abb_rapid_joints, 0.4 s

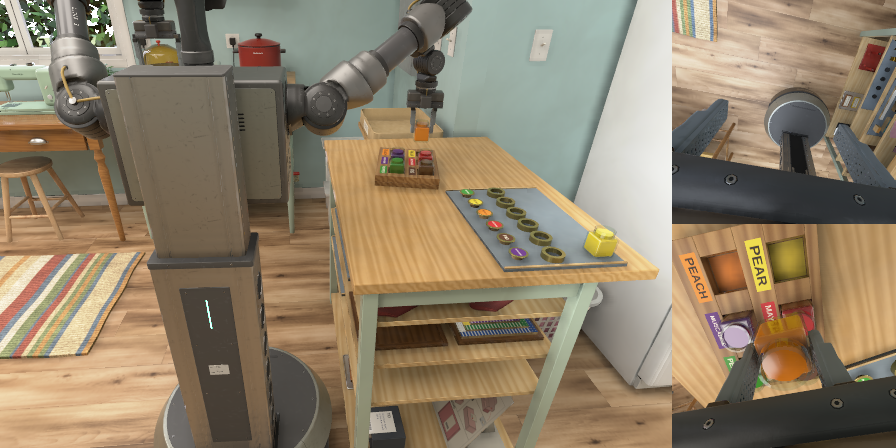R joints -27 129 4 94 -60 33 -57, 440 -592 990, -1 0 -100, -15 -99 0, 50. L joints 145 16 -133 83 -77 54 142, 536 236 1181, 0 0 -100, 0 -100 0, 110. Torso joints 662. Base. Camera -893 -234 1390, 87 -5 -49, -6 -100 1
T_ROB_R: MoveAbsJ [-27.0,129.1,4.5,93.6,-59.6,32.5,-57.4], vmax, fine, tool0;
T_ROB_R: g_MoveTo 49.6;
T_ROB_L: MoveAbsJ [145.1,15.5,-133.3,82.6,-77.2,54.4,142.3], vmax, fine, tool0;
T_ROB_L: g_MoveTo 110.0;
Set_torso [662.5];
Set_base [0.0,0.0,0.0];

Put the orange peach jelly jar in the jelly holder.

T_ROB_R: MoveAbsJ [-44.5,137.1,15.5,85.2,-53.0,34.6,-46.9], vmax, fine, tool0;
T_ROB_R: g_MoveTo 37.6;
T_ROB_L: MoveAbsJ [145.1,15.5,-133.2,82.6,-77.2,54.4,142.4], vmax, fine, tool0;
